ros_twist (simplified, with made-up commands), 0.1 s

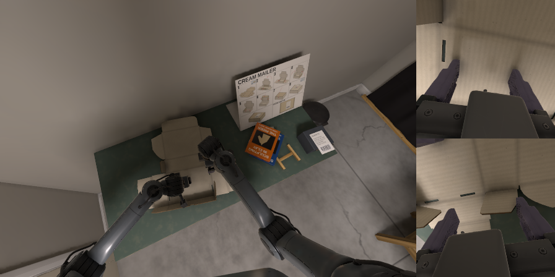R 422 -39 81, 1 0 -100, 100 6 1, 94. L 352 114 17, 20 1 -98, 6 -100 0, 80. Base. Head -8 68. Camera 217 -8 885, 37 -5 -93, -14 -99 0

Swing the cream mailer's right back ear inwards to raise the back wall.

right_twist: {linear: {x: -0.124, y: -0.006, z: 0.051}, angular: {x: -0.02, y: 0.28, z: -0.01}}
right_gripper: {position: 0.094}
left_twist: {linear: {x: 0.000, y: 0.000, z: 0.000}, angular: {x: 0.00, y: 0.00, z: 0.00}}
left_gripper: {position: 0.080}
cmd_vel: {linear: {x: 0.000, y: 0.000}, angular: {z: 0.00}}
head: {pan: 0.00, tilt: 0.00}
